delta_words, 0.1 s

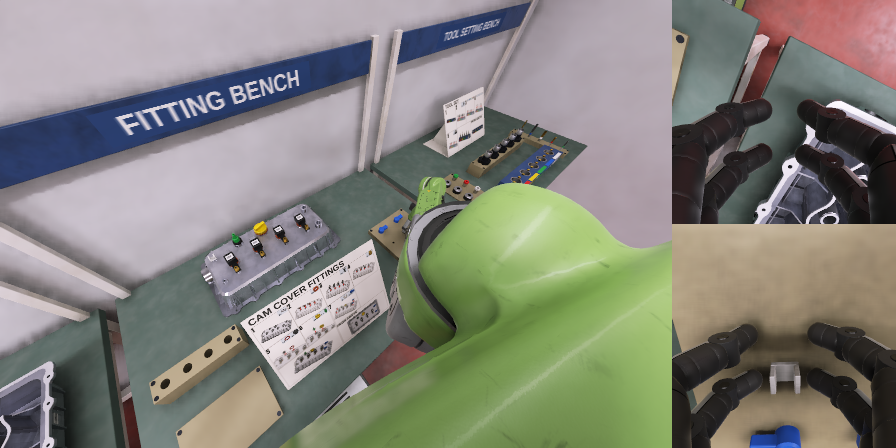R 339 796 588, 0 100 -1, -79 -1 -61, 33, tips 19 -25 146, 18 24 147, -18 24 147, -18 -25 146. L -461 646 -283, 0 100 -1, -46 0 -89, 16, tips 18 16 147, 18 -16 147, -18 -16 147, -18 17 147. Base. Head -38 52. Camera 814, 0 78 62, 100 0 0

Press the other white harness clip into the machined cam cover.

R right 0 tipaway 0 open 1t500500500i500500500m500500500r500500500 L right 0 tipaway 0 open 1t500500500i500500500m500500500r500500500 B500500500
